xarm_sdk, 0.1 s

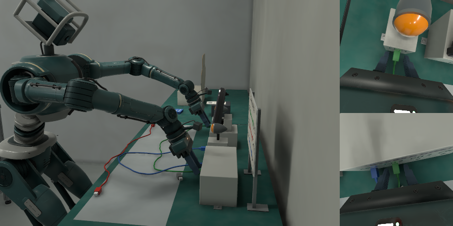R 639 -197 48, 51 0 -86, 0 -100 0, 40. L 642 382 49, 51 -1 -86, -1 -100 1, 40. Base. Camera 734 -1318 519, -16 96 -24, 99 16 -1
right.set_servo_cartesian([639.2, -197.5, 48.1, 179.8, -30.4, 0.1])
right.set_gripper_position(309)
left.set_servo_cartesian([642.0, 381.8, 48.8, 179.6, -30.6, -0.2])
left.set_gripper_position(309)
base.move(0.0, 0.0, 0.0)

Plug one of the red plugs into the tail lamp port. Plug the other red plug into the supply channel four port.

right.set_servo_cartesian([614.3, -202.2, 72.1, 179.7, -30.8, -2.8])
left.set_servo_cartesian([617.8, 384.6, 71.3, 179.6, -31.3, 2.8])
